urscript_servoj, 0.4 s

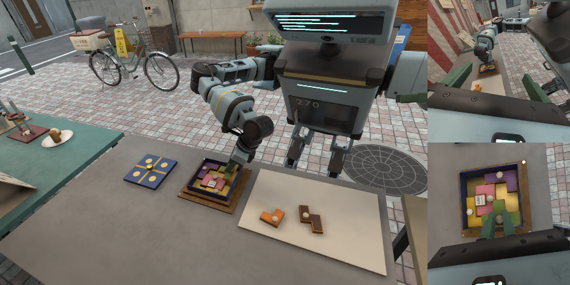R joints 133 26 -108 102 -99 101 148, 524 -191 80, 15 -48 -87, -96 -29 -1, 17. L joints 52 67 18 131 -40 67 -55, 338 225 347, 11 -97 -23, -90 0 -43, 110. Torso joints 348. Camera 1006 155 651, -61 -51 -61, -57 81 -11
servoj([2.3161, 0.4494, -1.8822, 1.7855, -1.7220, 1.7564, 2.5810]) # right
rq_move(216) # right
servoj([0.9071, 1.1712, 0.3186, 2.2946, -0.6904, 1.1630, -0.9521]) # left
rq_move(0) # left
set_torso([0.348])

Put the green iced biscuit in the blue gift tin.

servoj([2.2997, 0.4426, -1.8883, 1.7912, -1.7334, 1.7489, 2.5990]) # right
rq_move(225) # right
